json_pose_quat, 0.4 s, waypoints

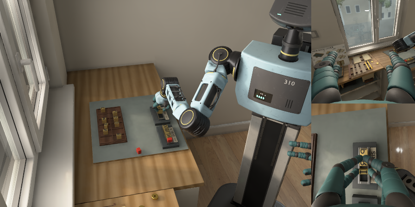R 36 -548 73, -25 -39 -88, -70 70 -11, 0, tips 19 -7 130, 19 6 130, -19 18 131, -19 -16 131. L 406 152 378, 47 -88 -7, -88 -46 -14, 112, tips 19 66 131, 19 -66 131, -19 -66 131, -19 66 131. Base. Camera 1164 156 1039, -68 -44 -58, -54 84 0
{"right": {"position": [0.036, -0.548, 0.073], "rotation": [0.196, 0.358, -0.902, 0.139], "gripper": 0.000, "thumb": [0.019, -0.007, 0.130], "index": [0.019, 0.006, 0.130], "middle": [-0.019, 0.018, 0.131], "ring": [-0.019, -0.016, 0.131]}, "left": {"position": [0.406, 0.152, 0.378], "rotation": [0.306, 0.599, -0.420, 0.609], "gripper": 0.112, "thumb": [0.019, 0.066, 0.131], "index": [0.019, -0.066, 0.131], "middle": [-0.019, -0.066, 0.131], "ring": [-0.019, 0.066, 0.131]}, "base": [0.000, 0.000, 0.000]}

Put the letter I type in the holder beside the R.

{"right": {"position": [0.033, -0.548, 0.068], "rotation": [0.196, 0.357, -0.902, 0.143], "thumb": [0.019, -0.006, 0.130], "index": [0.019, 0.003, 0.129], "middle": [-0.019, 0.012, 0.130], "ring": [-0.019, -0.011, 0.129]}}
